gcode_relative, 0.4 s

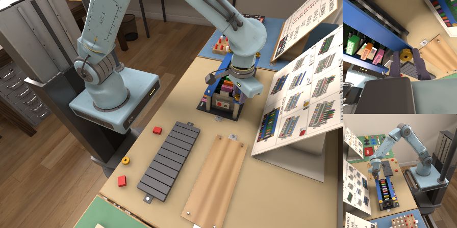R 567 93 111, 1 0 -100, 76 -64 0, 24. Base. Camera 632 -383 567, -37 53 -76, 88 46 -11

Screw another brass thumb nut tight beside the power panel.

G91 G1 X9.8 Y3.8 Z-0.1 A0.0 B0.2 C-50.1 S0.2
